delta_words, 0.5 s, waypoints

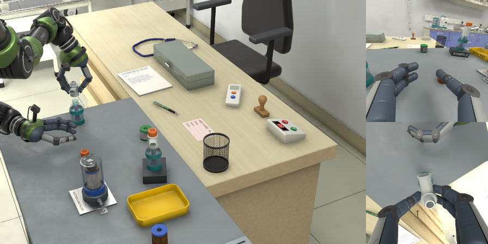R -372 845 1560, -9 100 0, -100 -9 3, 18, tips 0 -17 144, 12 17 146, -12 19 146. L -366 920 1403, 97 21 14, 14 0 -99, 35, tips 0 27 146, 12 -25 146, -12 -25 146. Camera 976, -1 53 85, 100 1 0

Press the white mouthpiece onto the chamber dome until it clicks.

R right 1 down 2 near 2 tipaway 0 close 15t500530485i500471485m500470485 L right 0 open 1t500500500i500500500m500500500
